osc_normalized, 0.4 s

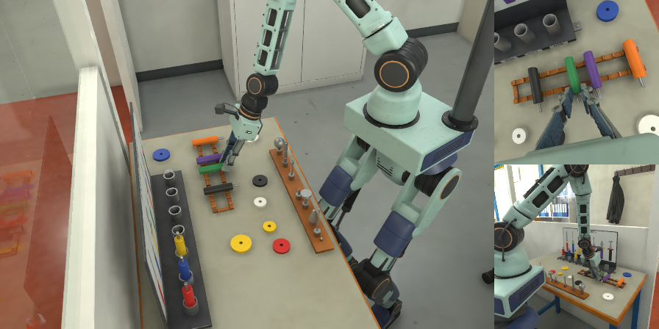R 403 -275 36, 39 -15 -91, -35 -94 1, 20. Base. Camera 891 630 946, -39 -63 -67, -83 56 -4

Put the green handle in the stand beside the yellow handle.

[0.061, 0.041, 0.191, 0.143, 0.037, -0.106, 1.00, 0.000, 0.000, 0.000]
